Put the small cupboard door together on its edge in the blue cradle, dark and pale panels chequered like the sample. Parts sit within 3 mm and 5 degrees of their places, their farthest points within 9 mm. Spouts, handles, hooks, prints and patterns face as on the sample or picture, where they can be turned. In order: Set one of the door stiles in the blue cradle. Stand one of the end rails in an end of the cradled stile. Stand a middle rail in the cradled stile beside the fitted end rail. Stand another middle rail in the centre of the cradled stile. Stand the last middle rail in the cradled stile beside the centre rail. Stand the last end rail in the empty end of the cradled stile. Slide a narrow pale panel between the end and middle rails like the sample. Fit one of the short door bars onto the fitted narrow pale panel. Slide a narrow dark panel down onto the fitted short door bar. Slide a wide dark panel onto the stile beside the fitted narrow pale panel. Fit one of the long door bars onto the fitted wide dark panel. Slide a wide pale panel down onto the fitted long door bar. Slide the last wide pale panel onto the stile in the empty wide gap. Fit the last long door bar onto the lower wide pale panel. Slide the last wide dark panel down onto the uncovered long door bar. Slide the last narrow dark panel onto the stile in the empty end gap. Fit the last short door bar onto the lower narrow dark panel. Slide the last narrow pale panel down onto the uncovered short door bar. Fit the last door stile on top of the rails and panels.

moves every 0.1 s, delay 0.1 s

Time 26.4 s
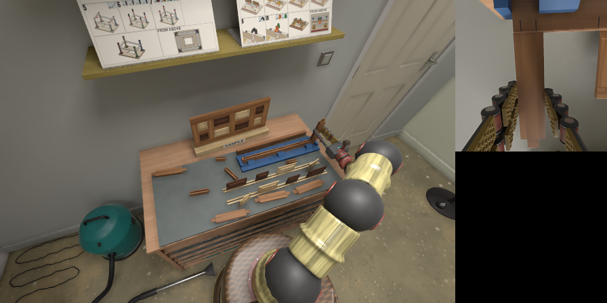C552 R630699442468500595405500468035e610615334

R498512497496500500500
R498505498498500500500
R499500499499501500500
R499499499
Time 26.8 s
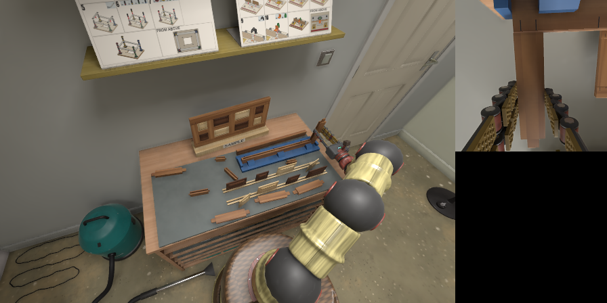C552 R630700441468500595405500468037e609615332

R499493499500500499500
R498493496
hold
hold
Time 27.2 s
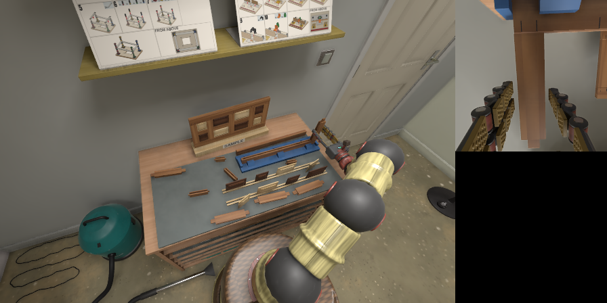C552 R629699439468500595405500468050e608613330

hold
hold
hold
R501498493
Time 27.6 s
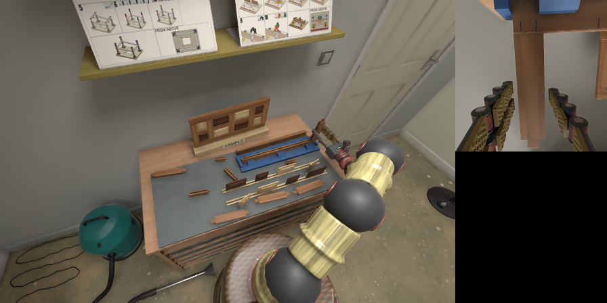C552 R629700439468500595405500468050e608613330

R502498487
R503498480499498500500
R502498475497496499500
R501497469495494497500
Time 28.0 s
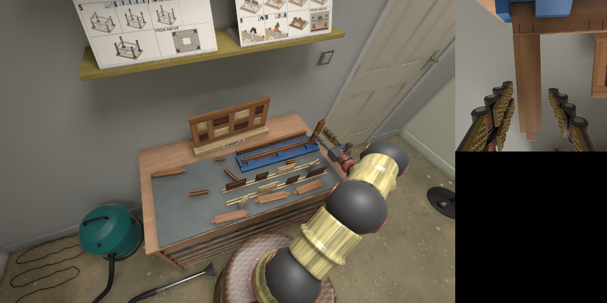C552 R630700434467501594406500467050e610612328

R498498466492491495500
R495498467490488493500
R492498470488485492500
R491497473486484490500
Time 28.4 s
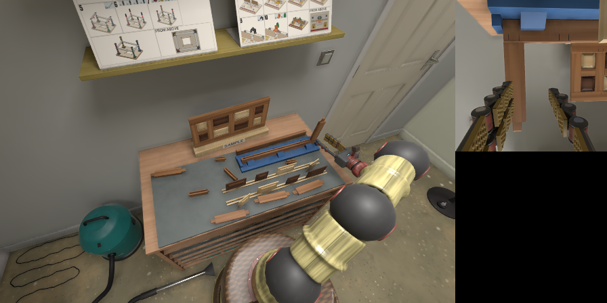C552 R628699420453517587412502452050e613602321

R490498474485483489500
R489497475486483488500
R488498475487483487500
R488497475487483486500
